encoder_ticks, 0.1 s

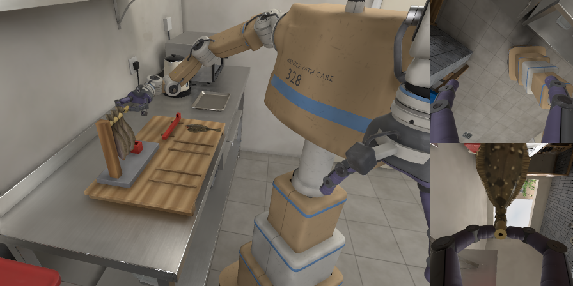R joints 51 60 -96 53 53 53 11, 511 -390 1149, 63 78 0, -78 63 0, 12, tips 0 -15 130, 0 13 130. L joints -25 137 43 117 -74 40 -119, 321 345 1268, 0 0 -100, 0 -100 0, 126, tips 0 75 146, 0 -74 147. Torso joints 672. Base. Camera 601 453 1531, -38 -75 -54, -89 45 1
2623,2730,957,2655,2654,2651,2174,12,0,-15,130,0,13,130,1765,3611,2533,3384,1209,2500,695,126,0,75,146,0,-74,147,672,0,0,2048

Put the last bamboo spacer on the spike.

2651,2714,932,2663,2632,2627,2157,0,0,-13,130,0,10,129,1765,3611,2533,3384,1209,2500,695,126,0,75,146,0,-74,147,672,0,0,2048
